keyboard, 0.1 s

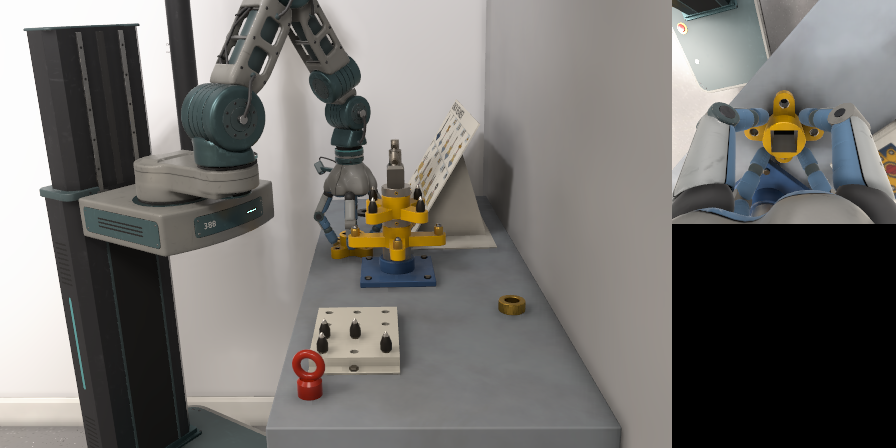R 15 445 1386, 0 100 0, 100 0 -6, 62, tips 0 -40 157, 40 0 158, 0 40 157, -41 0 157. Base. Camera 482, -1 29 96, 100 4 0

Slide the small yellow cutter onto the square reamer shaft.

> x9 thumb 0 1 0 index -1 0 0 middle 0 -1 0 ring 1 0 0
